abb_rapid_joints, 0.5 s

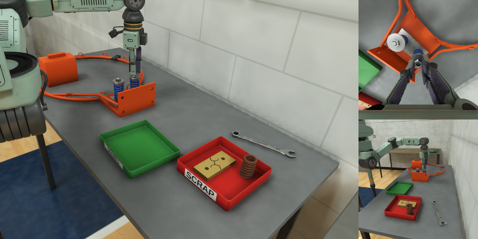R joints -78 112 87 95 68 91 -149, 681 242 137, 0 0 -100, 74 67 0, 16. Torso joints 609. Base. Camera 150 -565 536, 59 60 -54, 74 -67 7
MoveAbsJ [-78.4,112.2,87.0,95.1,67.7,90.6,-149.4], vmax, fine, tool0;
g_MoveTo 16.4;
Set_torso [608.6];
Set_base [0.0,0.0,0.0];

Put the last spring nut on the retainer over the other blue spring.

MoveAbsJ [-78.4,112.0,87.2,95.3,67.8,90.4,-149.4], vmax, fine, tool0;
g_MoveTo 10.7;
Set_base [0.1,0.0,0.0];
